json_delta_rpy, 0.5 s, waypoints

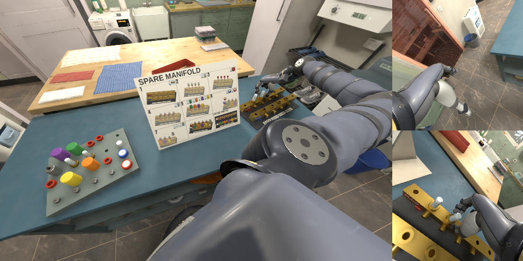R 268 -744 66, 0 0 -100, 99 -12 0, 27, tips 13 24 124, 24 66 125, 6 66 125, -10 40 66, -21 40 59. L 297 557 239, 0 0 -100, -88 -48 0, 96, tips 15 12 123, 21 -106 124, 4 -106 125, -12 -107 122, -28 -104 102. Base. Head -45 52. Camera 102 -54 526, 43 -43 -79, -71 -70 0

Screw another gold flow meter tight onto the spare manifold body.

{"right": {"position": {"x": -4.1, "y": 21.2, "z": 0.0}, "rotation": {"roll": 0.1, "pitch": -0.2, "yaw": 0.1}, "grip": 0.23, "thumb": {"thumb_x": 3.3, "thumb_y": 2.2, "thumb_z": -0.4}, "index": {"index_x": 0.0, "index_y": -3.2, "index_z": -0.1}, "middle": {"middle_x": -0.2, "middle_y": -3.5, "middle_z": -0.1}, "ring": {"ring_x": -0.1, "ring_y": -0.1, "ring_z": 0.1}, "little": {"little_x": 0.0, "little_y": -1.0, "little_z": 1.0}}, "left": {"position": {"x": 0.2, "y": 1.4, "z": 0.0}}, "base": {"forward": 0.3, "left": 0.0, "turn_left": 0.1}}
